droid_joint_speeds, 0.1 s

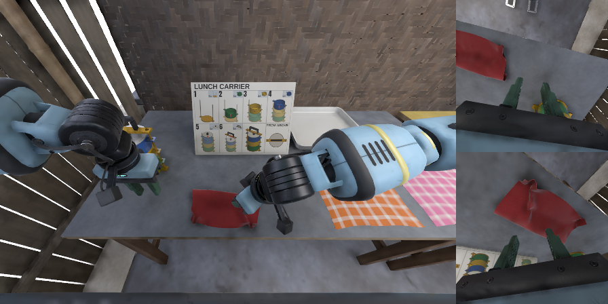R joints 125 31 -108 130 61 -63 65, 417 -44 892, 33 28 -90, -68 74 -2, 52. L joints 141 51 -113 128 -82 77 -106, 404 210 949, 4 -1 -100, 0 100 -1, 36. Torso joints 400. Base. Head 0 46. Camera 197 0 1305, 70 0 -72, 0 -100 0

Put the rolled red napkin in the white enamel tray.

[0.07, -0.04, 0.00, -0.32, 0.51, 0.31, -1.04, 0.53, 0.00, 0.03, 0.00, 0.01, 0.00, 0.01, -0.02, 0.67, 0.000, 0.000, 0.000, 0.00, 0.00, 0.00]
